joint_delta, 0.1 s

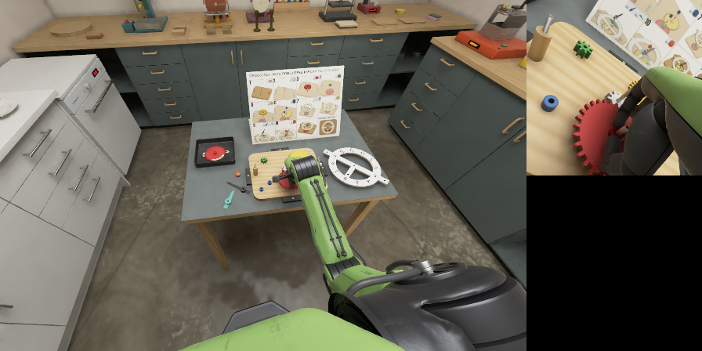R joints 12 11 103 -77 12, 547 -246 41, 2 -6 -100, 98 -20 3, 5, tips 17 32 107, 18 59 108, 7 45 63, -10 43 56. Torso joints 771. Base. Camera 123 -20 669, 59 -17 -79, -27 -96 0

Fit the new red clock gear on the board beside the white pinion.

R494499491515507495t500506497i502490495m500500500r500500500 B500500500
